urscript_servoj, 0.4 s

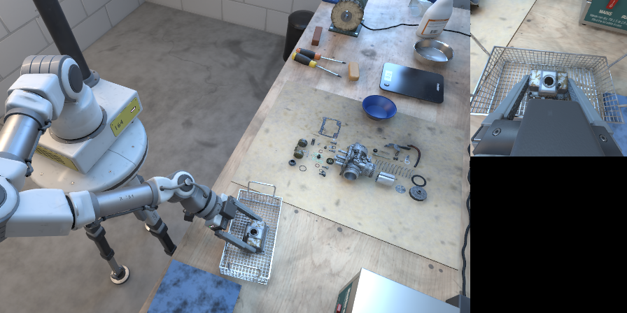R joints 65 81 60 126 -159 42 89, 548 -34 927, 73 14 -67, 20 -98 0, 74. Torso joints 406. Camera 644 -350 1699, -25 54 -80, 91 42 0
servoj([1.1274, 1.4148, 1.0550, 2.1928, -2.7711, 0.7354, 1.5501])
rq_move(19)
set_torso([0.406])

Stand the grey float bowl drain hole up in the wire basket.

servoj([1.1279, 1.4157, 1.0546, 2.1935, -2.7726, 0.7361, 1.5504])
rq_move(0)
